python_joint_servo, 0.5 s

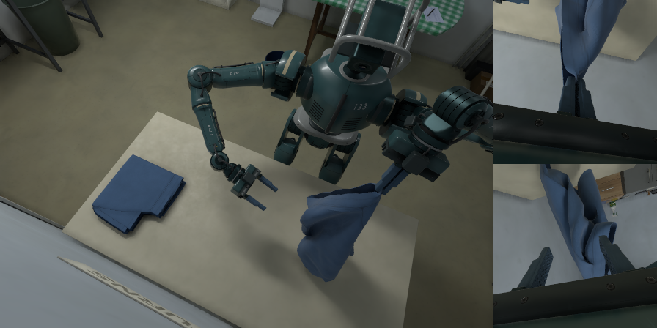R joints 97 58 -115 103 0 37 -102, 472 -101 1048, 13 96 -26, -99 13 1, 70. L joints 141 32 -94 80 113 -96 -132, 470 136 1374, 47 -13 -87, 10 99 -10, 3. Torso joints 415. Base. Camera 822 -65 1915, -44 -16 -88, -41 91 4
right.servo_j([1.695, 1.013, -2.014, 1.797, 0.001, 0.638, -1.783])
right.gripper.move(0.070)
left.servo_j([2.458, 0.552, -1.632, 1.402, 1.968, -1.669, -2.301])
left.gripper.move(0.003)
torso.move(0.415)
base.move(0.000, 0.000, 0.000)

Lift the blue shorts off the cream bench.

left.servo_j([2.459, 0.553, -1.632, 1.402, 1.967, -1.669, -2.301])
left.gripper.move(0.002)
